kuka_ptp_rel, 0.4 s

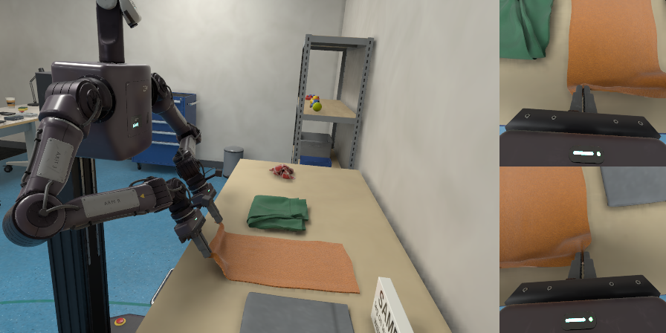R joints 8 49 -53 127 -20 -73 87, 388 -130 871, 52 0 -86, -1 -100 0, 4. L joints 21 45 -77 126 12 -79 68, 376 77 880, 55 -1 -84, -1 -100 0, 2. Torso joints 795. Base. Camera 597 -1002 1417, -11 95 -29, 99 13 6

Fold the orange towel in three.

R: PTP_REL {A1 -6.25, A2 -9.25, A3 15.18, A4 -0.18, A5 -9.77, A6 -3.30, A7 -4.72}
R: GRIP(0.0)
L: PTP_REL {A1 -10.57, A2 -6.01, A3 17.33, A4 -0.45, A5 -4.62, A6 -2.15, A7 -9.69}
L: GRIP(4.2)
